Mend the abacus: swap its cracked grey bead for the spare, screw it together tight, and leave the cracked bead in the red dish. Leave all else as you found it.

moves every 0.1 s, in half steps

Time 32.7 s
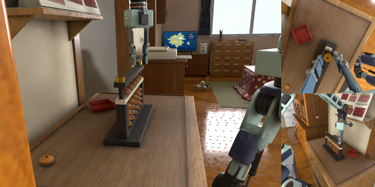C515 R500531479499600500593501537037e579422476

R497498499500616500500
R498500501500618500500
R500500500500618500500
R500500500500618500500
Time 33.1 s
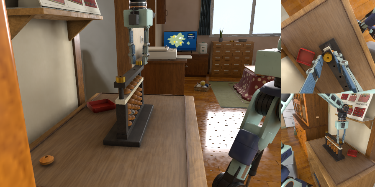C515 R500531479499600500587501451037e577419468

R500500500500616500500
R498498501500620500500e493494474
R500500500500616500500
R501500502500618500500
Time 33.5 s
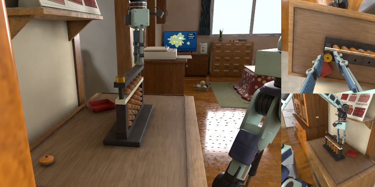C515 R500531479499600500516501401037e575417462

R500500500500618500500
R498500501500620500500
R499500503500616500500
R501500502498618501500
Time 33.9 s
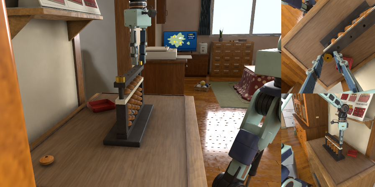C515 R500531480499600500433500426037e572417455

R502500499500618500500
R502500499500618500500e492500475
R500500500500618500500
R501500502500618500500
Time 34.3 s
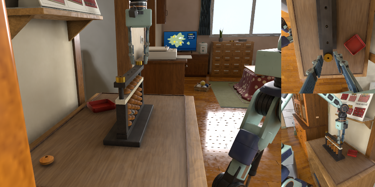C515 R500531480499600500400499507037e571417449

R500500500500620500500
R502500499500616500500
R502500499500618500500
R500500500500620500500
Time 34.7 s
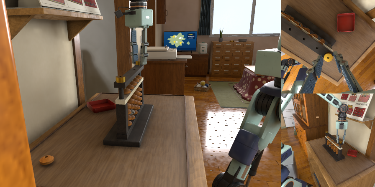C515 R501531480499600500443499582037e568418442

R500500500500610500500
R500500500500568500500e494502489
R500500500500524500480
hold
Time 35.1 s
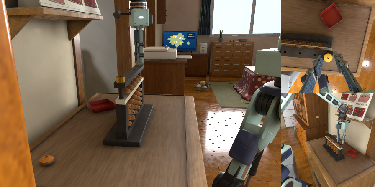C515 R500531480499600501481499598035e567418439

hold
hold
hold
hold
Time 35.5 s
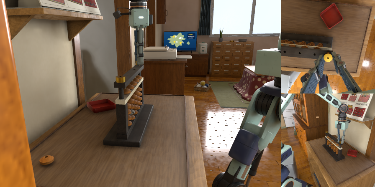C515 R500531480499600501481499598027e567418439

R500500500500492500500
R500500500500450500500
R500500500500406500500
R500500500500386500500
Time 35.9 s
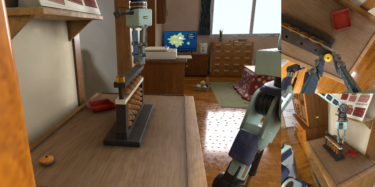C515 R500531480499600500439499579027e568418441

R500500500500380500500
R500500500500380500500
R500500500500382500500
R500500500500384500500
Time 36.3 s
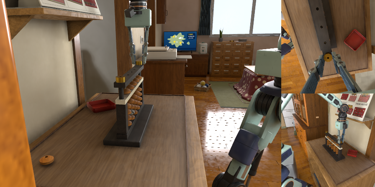C515 R500531480499600500400499501027e570417448

R499500498500382500500
R499500498500380500500e514500536
R499500498500380500500
R499500498500380500500
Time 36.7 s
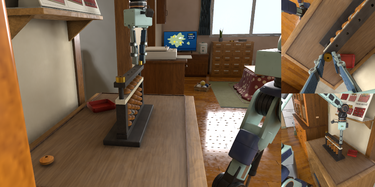C515 R500531480499600500437500422027e573417455

R501500497500384500500
R501500497500382500500
R501500497500382500500
R501502497500384500500
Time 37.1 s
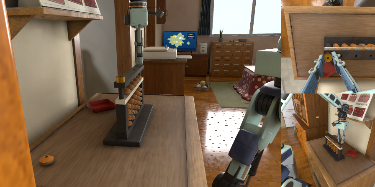C515 R500531479499600500521500402027e575417460

R501502497500382500500e511506535
R501502497500380500500
R501502497500380500500
R502502499500384500500
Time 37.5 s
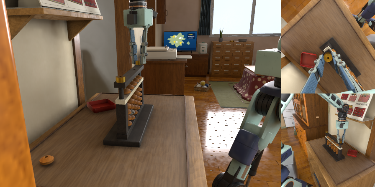C515 R500531479499600500589501455027e577419467

R502502499500380500500
R502502499500380500500
R502502499500380500500e513514538
R502502499500382500500
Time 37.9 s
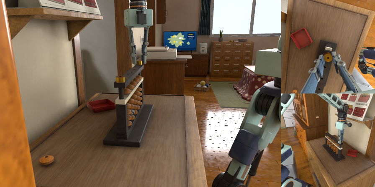C515 R500531479499600501590501543027e579421475

R502500499500392500500
R502498499500432500500
R500494500
hold
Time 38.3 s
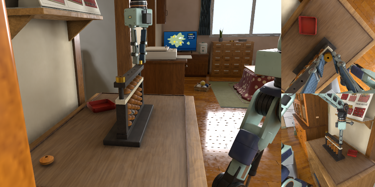C515 R500530479499600500566500575027e580423479

hold
R500498500500500500500
hold
R500496500
R500480500
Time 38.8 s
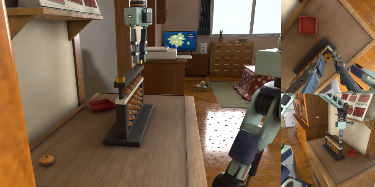C515 R500529479499600500566500576027e580423479

R500458500500502500500
R502436499500516500500
R501422502500534500500
R500408504500544500500
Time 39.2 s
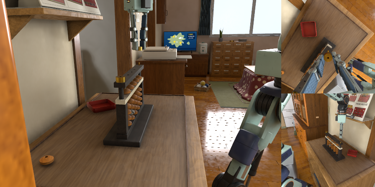C515 R501514479499600500577501563027e584418475

R503400505500550500500
R504396507500552500500
R505398509499550498500e513482482
R507414517499544498500
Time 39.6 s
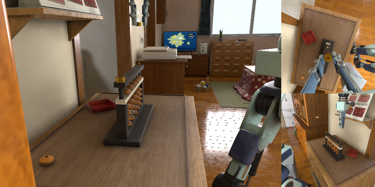C515 R501492481499600501595501530027e588412469

R508432525499540498500
R512460532500536500500
R512486536500534500500
R513522538500534500500
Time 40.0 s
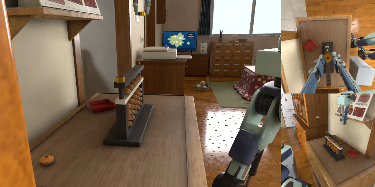C515 R504485488499600500600501502027e590410468

R512554536500536500500
R512578532500542500500
R510592528500548500500
R508598525500550500500
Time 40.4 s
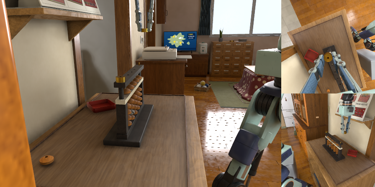C515 R507503495499600500595501469027e589412470

R508602520500550500500
R507602517500550500500
R506602515503552501500e475524517
R503600514503550501500
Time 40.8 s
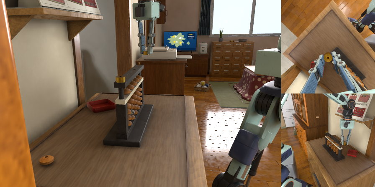C515 R508526499499600501576501435027e584417474

R504600512500550500500
R503600510500552500500
R504602507501552502500
R503602505501550502500
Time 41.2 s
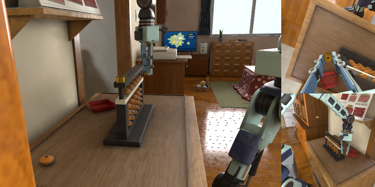C515 R509546501500600501550501413027e576424477

R503602505500550500500
R500598504500548500500
R502592504501546502500
R501568502501536502500
